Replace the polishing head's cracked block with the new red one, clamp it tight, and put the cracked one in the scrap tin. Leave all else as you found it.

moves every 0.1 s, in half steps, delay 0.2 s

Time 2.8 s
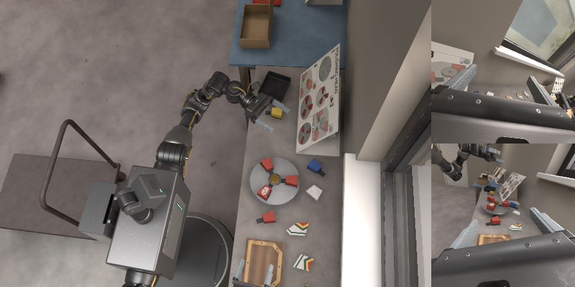C565 R484899304530511595588459477110e420926209 L513865430580507441444472422110e422910481

hold
R500494500 L500494500
R500482500e500482500 L500482500e500482500
R500466500e499466501 L500466500e499466499
R499452499e500452500 L499452499e500454500
R497444500e506450497 L497444500e504446504
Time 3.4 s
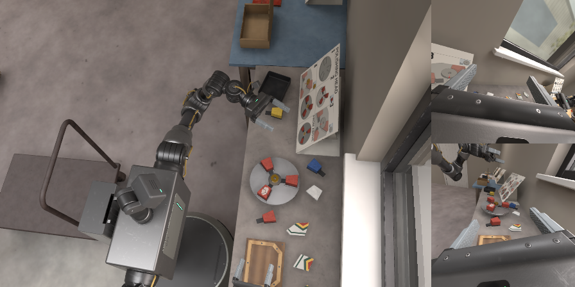C565 R484896304530511595588459477110e421923209 L513861430580507441444472422110e423906481

R500448500e504452498 L500448500e503450503
R500452500e503454500 L501452501e501452501
R500458500e500458500 L500458500e500458500
R500460500e500458500 L499458499e500458500
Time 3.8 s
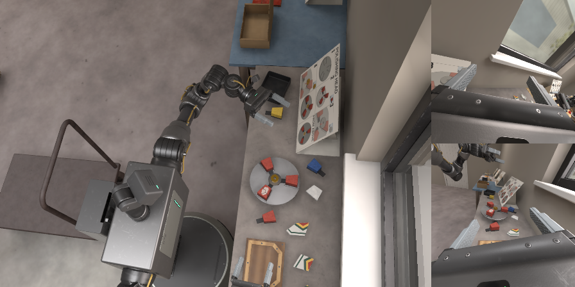C565 R484885304530511595588459477110e421913209 L513851430580507441444472422110e423896482

R500462500e497460500 L499462499e499462499
R500470500e492464503 L500470500e494468494
hold
L500496500
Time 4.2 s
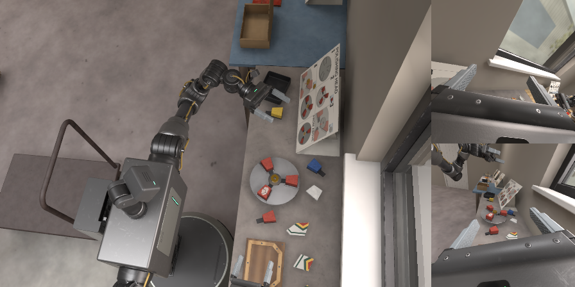C565 R484877304530511595588459477110e421905209 L513843430580507441444472422110e423888481

R500500500
hold
hold
hold
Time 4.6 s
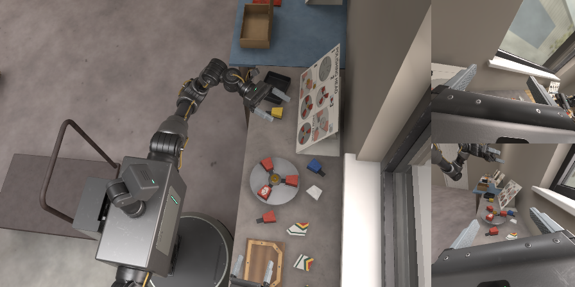C565 R484877304530511595588459477110e421904209 L513843430580507441444472422110e422887481

R503514511496498504464 L498510493506502503460
R510534524490494507500 L498526487511506508460
R518558542483490512500 L498544479520510514460
R524578556478486517500 L497558472526512516500
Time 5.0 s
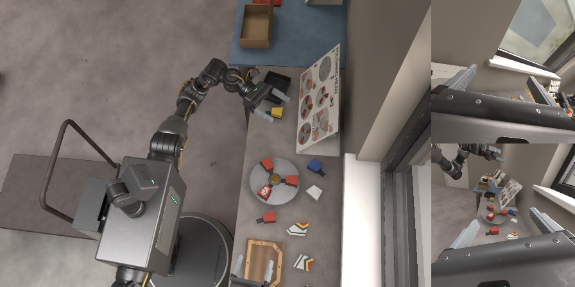C565 R484880306528515595590460480100e423904211 L512845429579511440444474422110e422886482

R525590563474484519500 L495564468530514518460
R527594564472484520500 L494568466532514522466
R526592566472484520500 L494568466533514520500
R526594566472484520500e580466558 L492568465533514520500
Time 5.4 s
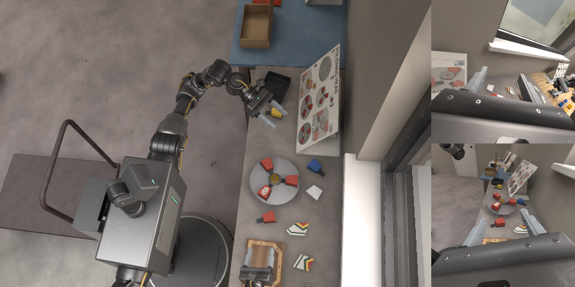C565 R490897318515533593595470495074e437902220 L512857423570533437439482423052e423877486

R525592563472484520500e579458559 L494568466533514520500
R525592563471484519500e581448563 L492568468532516522500
R525592563471484519500e580450579 L492566468532516522500
R524590562474484519500e575446586 L492566470533514520500
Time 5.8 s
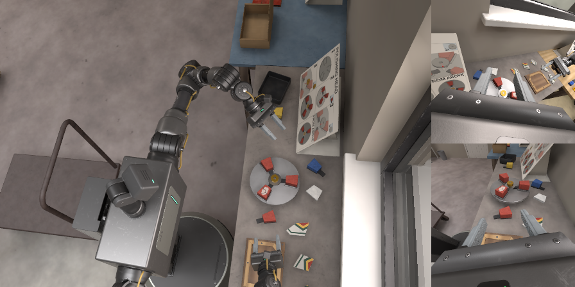C565 R495917332497551586598485512074e453895233 L511871416558556441433490426047e427860490

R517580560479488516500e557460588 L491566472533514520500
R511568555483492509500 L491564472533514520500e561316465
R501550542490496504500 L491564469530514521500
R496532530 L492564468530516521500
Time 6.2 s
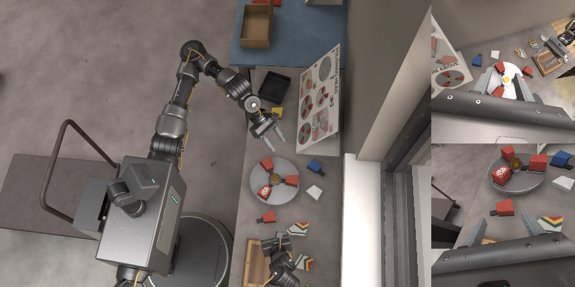C565 R499935345483564575597499523074e465886251 L509887409540579454426498432047e436825488

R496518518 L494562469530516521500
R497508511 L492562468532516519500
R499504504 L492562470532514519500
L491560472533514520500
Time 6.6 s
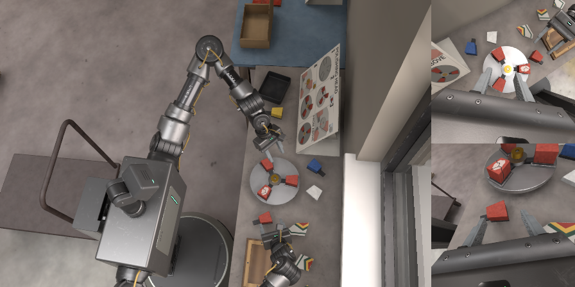C565 R498938349482564575597500523074e465888256 L507899404525591467420500440047e457805471

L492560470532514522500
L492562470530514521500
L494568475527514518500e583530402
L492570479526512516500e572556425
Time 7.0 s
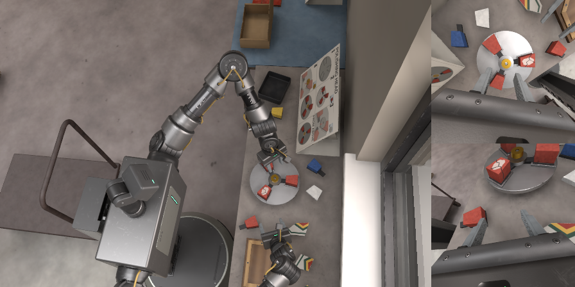C565 R498939349483564575597500523074e465888256 L506912398509599487415501448047e478800447

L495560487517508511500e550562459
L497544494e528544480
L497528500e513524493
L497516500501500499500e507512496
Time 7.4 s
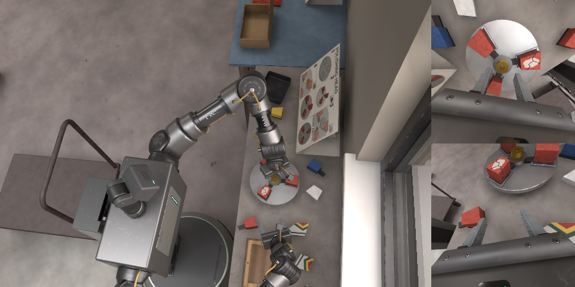C565 R498939349483564575597500523074e465888256 L505925395500600500412500453047e489810436

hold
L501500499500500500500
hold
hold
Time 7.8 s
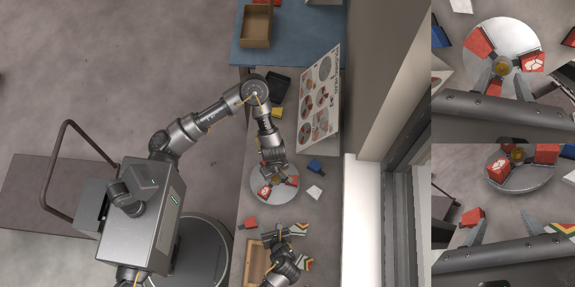C565 R498939349483564575597500523074e465888256 L505926395500600500412500453047e490812435

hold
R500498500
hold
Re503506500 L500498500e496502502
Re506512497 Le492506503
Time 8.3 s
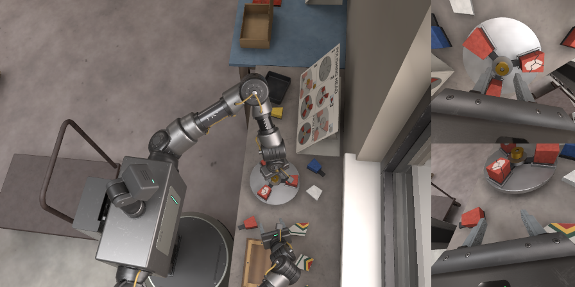C565 R498938349483564575597500523074e465888256 L505926395500600500412500453047e490812436

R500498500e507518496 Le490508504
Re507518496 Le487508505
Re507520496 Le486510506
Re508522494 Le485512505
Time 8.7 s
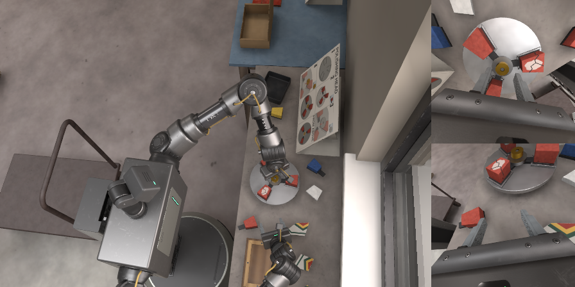C565 R498938349483564575597500523074e466891255 L505926395500600500412500453047e488813436

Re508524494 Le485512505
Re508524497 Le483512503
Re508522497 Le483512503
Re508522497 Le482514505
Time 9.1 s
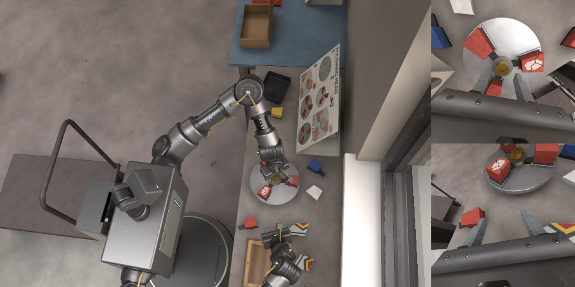C565 R498938349483564575597500523074e468896254 L505926395500600500412500453047e484816438

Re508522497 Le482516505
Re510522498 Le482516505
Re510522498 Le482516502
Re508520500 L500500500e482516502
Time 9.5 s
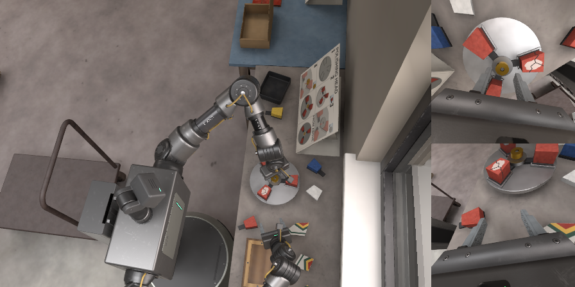C565 R498938349483564575597500523074e469900253 L505926395500600500412500453047e481819439

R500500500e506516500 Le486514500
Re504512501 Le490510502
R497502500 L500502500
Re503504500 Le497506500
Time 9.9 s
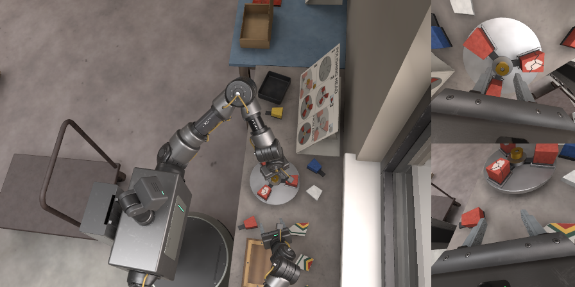C565 R498938349483564575597500523074e471904253 L505926395500600500412500453047e478821439

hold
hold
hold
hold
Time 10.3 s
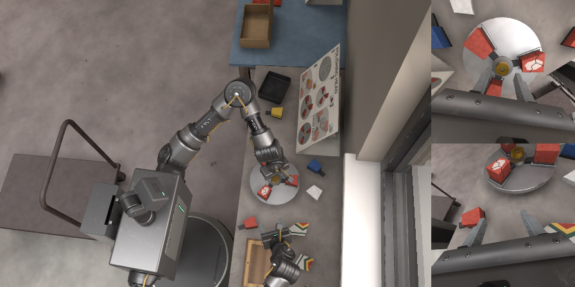C565 R498938349482564575597500523074e471905253 L505926395500600500412500453047e477822440

R482500496496498499500e501494490 L499500499500526500500e504516510
R460498490491496497500e501484476 L499500499500556500500
R435496482487494496500e502468460 L500500500500586500500
R419496478484492496500e503456459 L500500500500600500500
R429498479486492497500e504464470 L499500499500592500500e500500500
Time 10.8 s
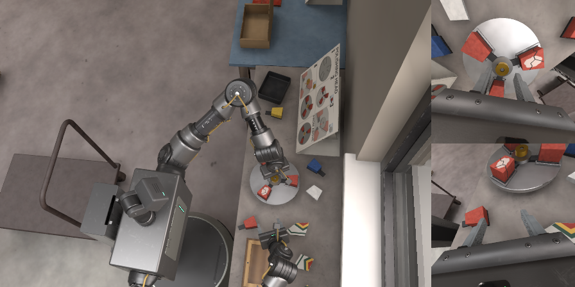C565 R491938347482568571597499525074e471901248 L505926395500600500401500486047e478824441

R450500486490494499500 L500500500500574500500e503516511
R469500492494496500500 L501500501500544500500
R482498496497496500500
R491498497497498500500
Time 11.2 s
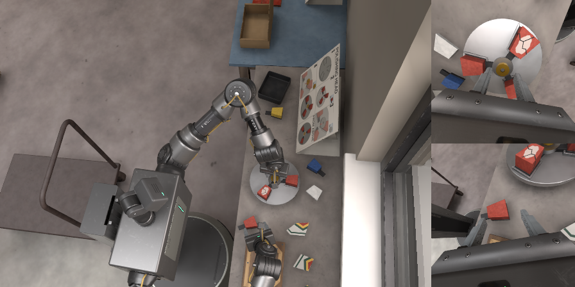C565 R480938344481574565596500529074e471897244 L505926395500600500407500536047e478825442

hold
hold
hold
R496510510 L499512501
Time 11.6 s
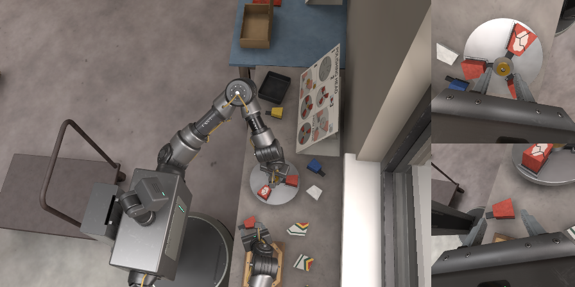C565 R478937344480575563595500530074e471896244 L505926395500600500408500539047e478825442

R493520519 L499522501
R491530524 L499530501e514524503
R492530526 L500532503
R491530524 L499532501
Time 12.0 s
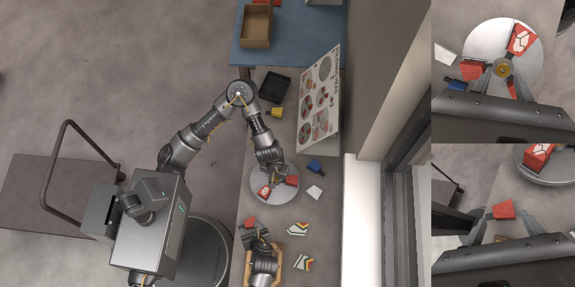C565 R477940346480575563595500530074e471899246 L505929395500600500408500539047e479827442

R492524520 L499526501
R495512511503500500500 L499514501
R497504503 L500506500
R500500500500500500500
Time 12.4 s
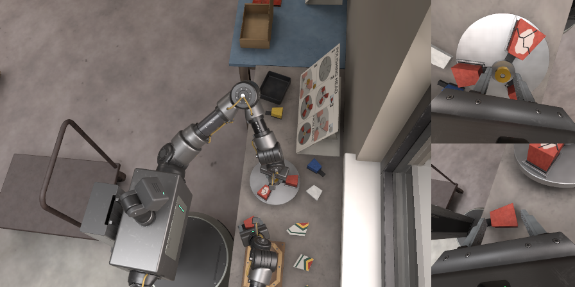C565 R476946351480575563595500530074e471902250 L505935396500600500408500539047e482831442

R500500500500500500463 L499500499500500500473
R500500500
hold
hold
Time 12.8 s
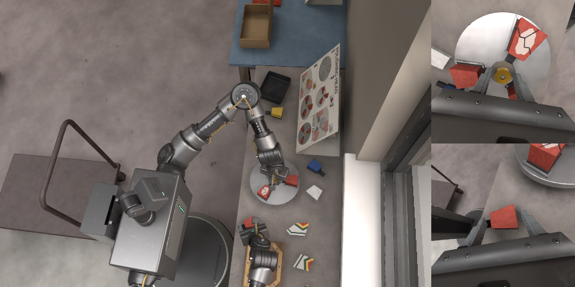C565 R476946351479574564595500530074e471903249 L505935396500600500408500539043e482831442

hold
hold
hold
hold
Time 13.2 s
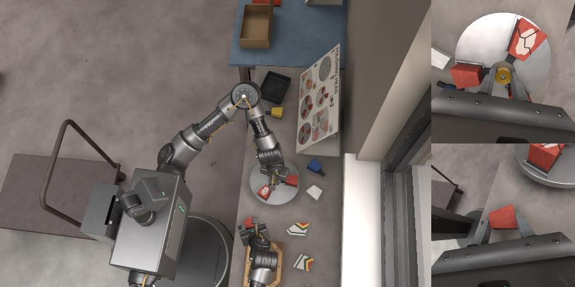C565 R476946351479574564595500530049e471903249 L505935395500600500408500539032e482831442

R500488500500504500500 L499498501500474500500
R500480500500510500500 L499498501500446500500
R501476501500522500500 L499498501500418500500
R500482503500530500500 L499498501500400500500e502510504
R500488503500536500500 L497498500500390500500
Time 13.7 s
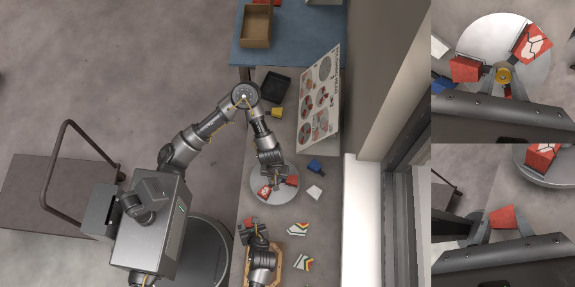C565 R476943351484574565597500523049e471902248 L505935395500600500400500507032e482831442

R500492503500538500500 L497498500500388500500
R500494503501540499500 L497498500500388500500e502508504
R501494501501540499500 L497498500500390500500
R501496501501538501500 L497498500500390500500
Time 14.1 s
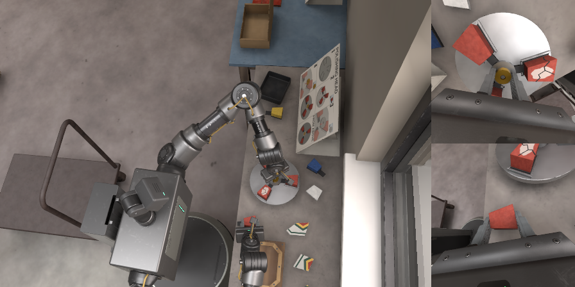C565 R476941352502574567600500496049e470904247 L505935395500600500424500435032e482833443

R500498500501538501500 L497498500500388500500e502510504
R500500500500540500500 L497498500500388500500
R500500500499540499500e516474527 L496498499500388500500
R500498500499540499500e525452532 L496498499500388500500
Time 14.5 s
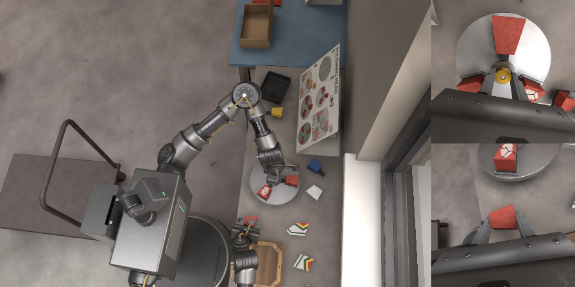C565 R477941352523574564594501465049e470905249 L505935396500600500501500400032e482835444

R500500497500538500500e526438533 L496498499500390500500
R499500499500538500500e529430547 L496498499500390500500
R497500497500538500500e527414567 L496498499500388500500
R497500497500540500500e526404586 L497498497500388500500
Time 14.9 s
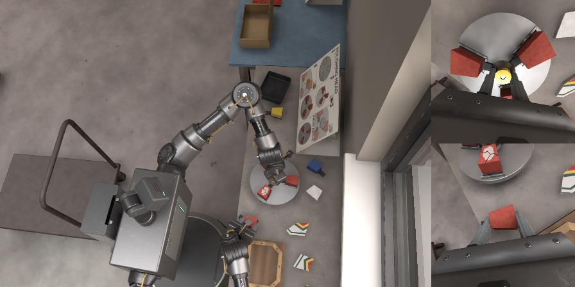C565 R477941352537574556583500444049e475894256 L505935396500600500563500423032e482836445

R498502496500540500500e518402600 L497498497500390500500
R500504497500538500500e508402610 L497498497500390500500
R501506496500536500500e495408612 L497498497500388500500
R500514494500526500500e492438586 L497498497500390500500
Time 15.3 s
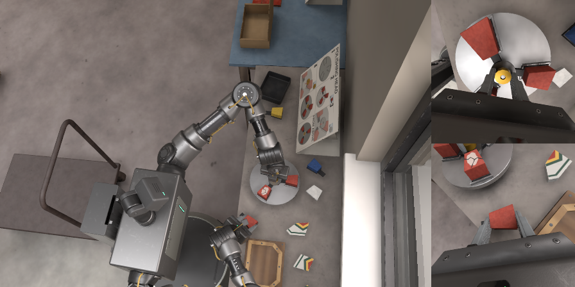C565 R477942351551573544565501424049e479875275 L505935396500600500599500490032e482837445

R498520496500516500500e491470555 L497498497500388500500
R500518497e498490528 L498498496500388500500
R499512499e499492513 L500498497500390500500
R499506499 L500498497500390500500
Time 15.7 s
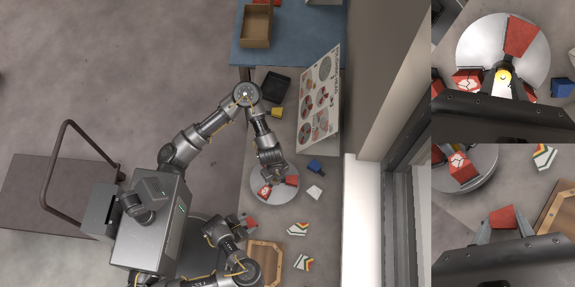C565 R477945351557573537554501416049e477867287 L505935396500600500578500563032e483839446

L500498497501396499500
L500498497501422499500
R499504499500502503515 L500498497500454500532
L499498499500480500500
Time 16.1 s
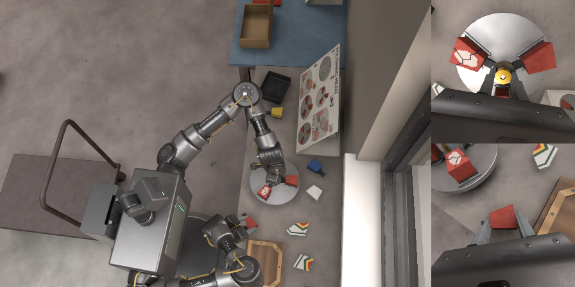C565 R477946351557573537554500416049e477866288 L505935396500600500519500598032e483839446

hold
L500500500
hold
hold
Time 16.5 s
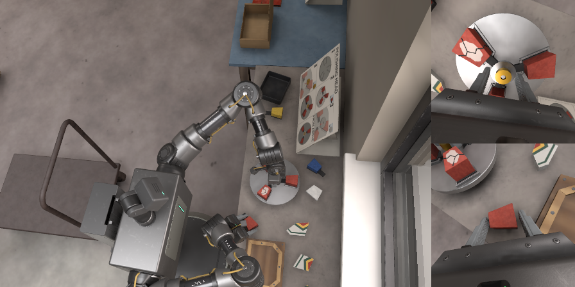C565 R477946350557574537554501416064e477866288 L505935395500600500510500599064e483839446

hold
R500500500
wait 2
R494482497e495466511 L500500500500524500500
R490464496501498499510e488430521 L500498500500550500500
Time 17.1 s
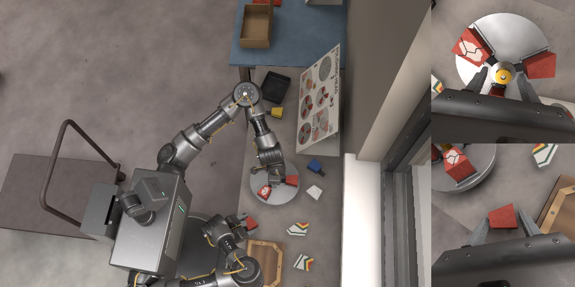C565 R477946351557574537554501416064e477866288 L505935396500600500512500599064e483839446

R490444502500494497500e485410513 L499498499500574500500
R496434516503488497500e488430489 L499498499500590500500
R514446544506478494500 L500500500500598500500
R534466569507470493500 L501500499500600500500
